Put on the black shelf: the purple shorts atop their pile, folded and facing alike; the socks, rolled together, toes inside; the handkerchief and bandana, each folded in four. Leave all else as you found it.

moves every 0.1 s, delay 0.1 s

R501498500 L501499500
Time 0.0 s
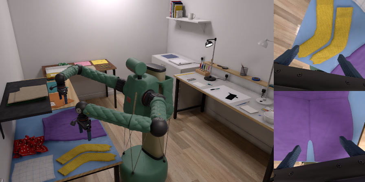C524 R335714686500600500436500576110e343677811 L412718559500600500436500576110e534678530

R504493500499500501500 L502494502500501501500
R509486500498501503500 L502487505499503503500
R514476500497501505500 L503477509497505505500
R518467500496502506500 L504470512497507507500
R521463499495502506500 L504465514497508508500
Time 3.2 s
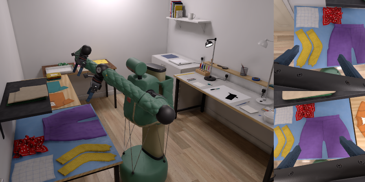C524 R370649686458587473446500584110e352649809 L416657585451587492483500599110e544660535

R479483492503500495500 L476500508500507501500
R474479490503500495500 L470500509500509501500
R472476489503500494500e496491481 L467499510500510501500
R473476490504500494500e497489480 L467498510500509501500
R473475489504500495500e500484480 L468498511500509501500
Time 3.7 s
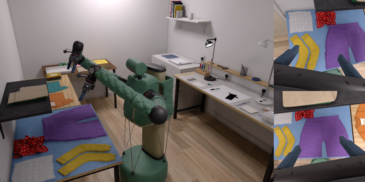C524 R358640681466591478446500584110e350646803 L402657588449586499497499600110e532660535

R473476489504500495500e505478483 L468499511500510502500
R473476489504500495500e510472485 L468499510500510502500
R473475489503500494500e509474481 L468499510500509502500
R474475489503500495500e509474478 L469499510500509501500
R473476488504500495500e512470477 L468499510500510501500
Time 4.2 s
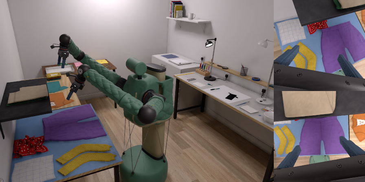C524 R342628675477596485446500584110e354634795 L384657594448585508515499599110e515661537

R473475488504500495500e511470473 L468499510500510502500
R473475489504500495500e507477468 L469499510500509502500
R473476489504500495500e508477465 L468499509500509501500
R474477489503500495500e508478463 L469499509500509501500
R480480491502501496500e509480468 L475499508500507501500
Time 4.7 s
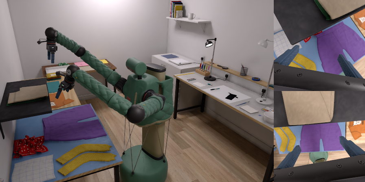C524 R326616669488599492446500584110e360619782 L366657599449584517532500595110e498662542

R487486494502500497500e508485474 L485499505500505501500
R496491497e504492482 L494497503
R501496499
hold
hold
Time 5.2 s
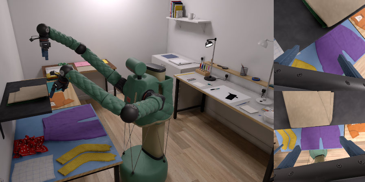C524 R319610666493600495446500584110e365612775 L357657601450584522540500592110e491662545

hold
hold
R502498499 L502499499
R502498498
hold
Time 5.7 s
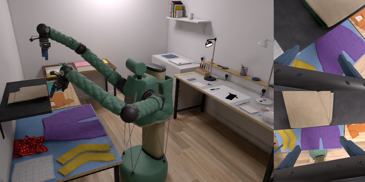C524 R319610666493600495446500584110e364612774 L357658601450584521540500592110e491663545

hold
hold
B500500498
B500498488
B499494472
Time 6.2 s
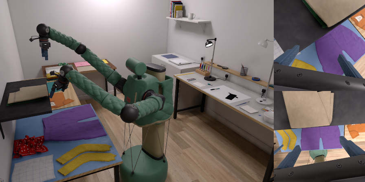C524 R319610666493600495446500584110e365612774 L357658602450584522540500592110e490663545

B499491455
B499489444
B499488440
B498488443
B498490453
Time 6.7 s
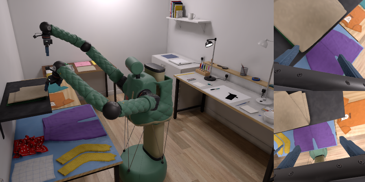C524 R310610705492600496461500592110e373612804 L336658635455584530555500584110e458663556

B499493466
hold
hold
hold
hold
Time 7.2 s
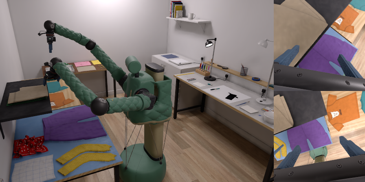C524 R308610726492600497470500595110e380612819 L328658654458584534562500578110e442663564

hold
hold
hold
hold
hold
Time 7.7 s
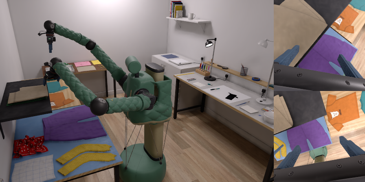C524 R308610728492600497470500595110e380612820 L327658656458584534563500578110e441663565

hold
R509505502 L506501499500498500500
R517513504500499500495 L512504498500495501495
R526520504500498500500 L518507497500492501500
R533525503500497499492e500512520 L521510494501491501492
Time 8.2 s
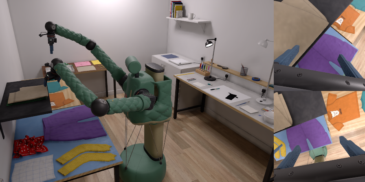C524 R311613728492600497469500595110e381614823 L330659654456584532560500580110e443663563

R535528502500497499500e501512521 L522512493501490501500
R535529502501497499488e500513520 L522513493501489501496
R535530501501497499500e499514518 L522512494500489501500
R535530499500497499495e498514515 L520513493500489501497
R535530497500497498500e498513513 L518514493501489501500
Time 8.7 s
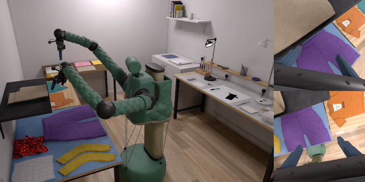C524 R328629729493600498464499593098e383620837 L341666651449582524543501590098e453664556

R534530496500497498496e498511510 L517515493501489501496
R534532494500497499500e497510508 L515516492501488501500
R532531493500497499497e496510506 L511516491501488501497
R531532491e495508502 L508517491500489501500
R529532489500499499496e494506499 L506517490500490501496
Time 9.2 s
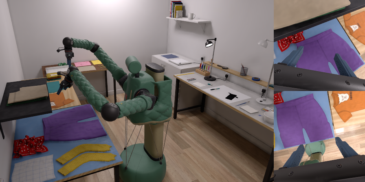C524 R346647727494600498459500591088e384626845 L348674648443581513522500597088e461665551

R529531486e493504496 L505517490500490501500
R529531484500500500497e492502492 L504518490500491501497
R529530482e492500489 L503517490500492501500
R529530481500500499497e491498486 L503519491500491501497
R528529480e491496484 L503518491500491501500
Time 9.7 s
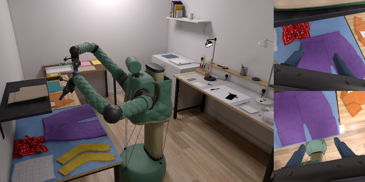C524 R361665720495600498459500591081e382627845 L350685643440580503505500600081e464667548

R528528478500500500497 L503517492500492501497
R529528477 L503518492500492501500
R527527476 L502518492500492501497
R526527476e489492472 L501518492499492501500
R526527475499500500495e490491469 L501518492499492501500
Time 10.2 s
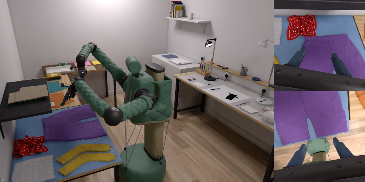C524 R376681708495600498459499591075e379624835 L351695638439579493489500599072e465671547

R526526474e489491466 L502518493500493501500e497507500
R526526473500500500497e488492462 L501518493500492501494e497507500
R526526473e488492460 L500519493500492501500e495509501
R525527472500500499497e487494458 L500519494500492501500e494511501
R524527471e488494455 L500519494500492501500e493510501
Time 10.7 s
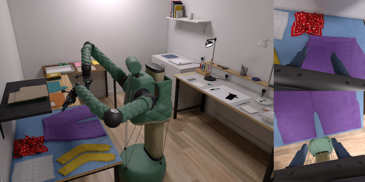C524 R389696694495600498459499591067e375618818 L350706634439578484474500597066e464674547

R523526471499500500497e489495454 L500520494500492501494
R522526471e489497452 L500519495500492501500
R521526471499500500497e490498450 L499519495500492501500
R520526471e491500450 L497520495500495500500
R520525470e492503449 L496520495500498500495
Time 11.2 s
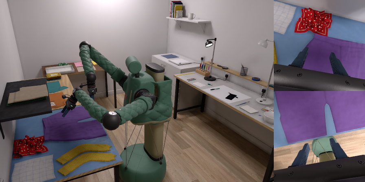C524 R401711678495600498459500591058e371613793 L350717631441577475460499592060e461678547

R520526469e494505447 L494520495
R520525469500500500495e495506448 L492520494
R520525469e496507447 L490521494
R519524469e497509448 L488520493499500500496
R519524469e499510448 L486520493
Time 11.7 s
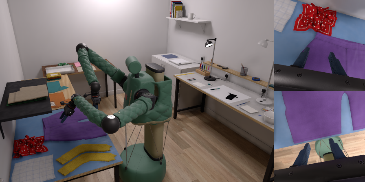C524 R412726661495600499459499591053e370613765 L346729627441577474458499591055e460684546

R519524469499499500496e501512449 L485520493
R519523467e502514449 L484520492
R518522468499500500497e503515451 L483520491500500500495
R518522467e504517452 L482520492
R517522468e505519454 L482519493
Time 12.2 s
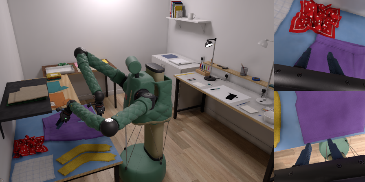C524 R422739643495600498458500591046e373617738 L337741622442577473458500591046e457690547

R514517474e503517464 L486515495500500501500
R510511482e502514474 L490510497
R505504492 L495504499
R502501498
hold
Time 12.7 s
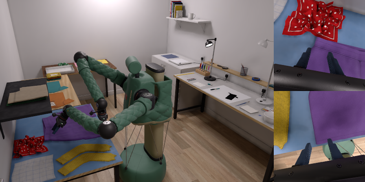C524 R428748630495600498458500591046e377622721 L330749618441577473458500591046e454695549

hold
hold
hold
R500498503 L500498502
R500498504 L499498503
hold
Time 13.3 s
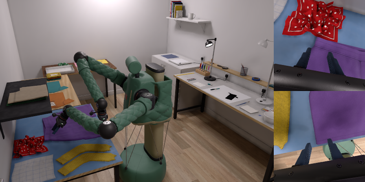C524 R428748630495600498458500591046e377622721 L330749618441576473458500591046e454695549

R500499502 L500498502
hold
hold
R502503501 L499503499
R504509500 L496508496
R505517499 L492514492
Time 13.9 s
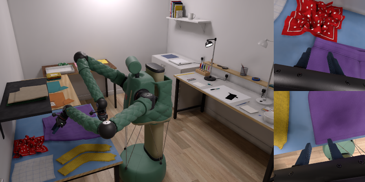C524 R428748631495600498458500591046e377622721 L329750619441576473458500591046e454695549

R504521498 L489518491
R502522499e498514484 L488520493
R501521501 L489519494
R502516502 L491516497
R501511502 L494511499e495507503
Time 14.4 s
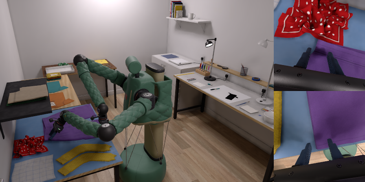C524 R429760630495600498458500591046e377627714 L324760614441577473458500591046e452701550

R500505501 L498505500
hold
R501499501
hold
hold
